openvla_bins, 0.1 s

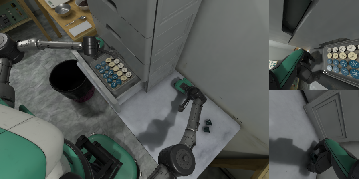R 290 -4 918, 36 11 93, -67 -66 34, 35, tips 15 12 124, 15 81 125, 6 44 74, -10 40 66, -22 39 59. L -200 -192 800, -31 34 89, -21 89 -41, 27, tips 15 -18 124, 15 -76 125, 6 -44 74, -10 -40 66, -22 -39 59. Base. Camera 850, -3 -43 -90

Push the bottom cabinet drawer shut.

128 127 127 128 128 128 94 128 128 128 128 128 128 128 128 128 128 128 128 128 128 128 128 128 128 128 128 128 72 128 128 128 128 128 128 128 128 128 128 128 128 128 128 128 128 128 128
